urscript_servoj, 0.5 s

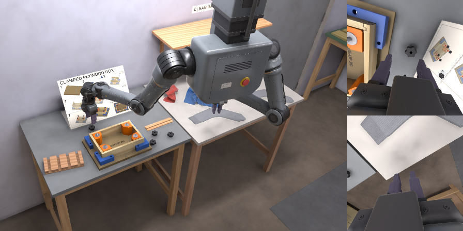R joints -32 12 -18 128 5 -94 30, 231 -180 167, 1 0 -100, -23 -97 0, 22. L joints 21 9 30 63 30 -85 43, 461 526 110, 0 -1 -100, 97 25 0, 58. Torso joints 687. Base. Camera -1047 788 1420, 68 -36 -64, -41 -91 8
servoj([-0.5515, 0.2140, -0.3181, 2.2329, 0.0887, -1.6409, 0.5219]) # right
rq_move(195) # right
servoj([0.3624, 0.1616, 0.5244, 1.0997, 0.5240, -1.4844, 0.7580]) # left
rq_move(99) # left
set_torso([0.687])
set_base([0.000, 0.000, 0.0000])

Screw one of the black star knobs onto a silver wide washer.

servoj([-0.5508, 0.2126, -0.3174, 2.2324, 0.0887, -1.6419, 0.5207]) # right
servoj([0.5231, 0.1673, 0.6308, 0.7392, 0.5217, -1.2100, 0.9563]) # left
set_base([0.000, 0.000, -0.0001])
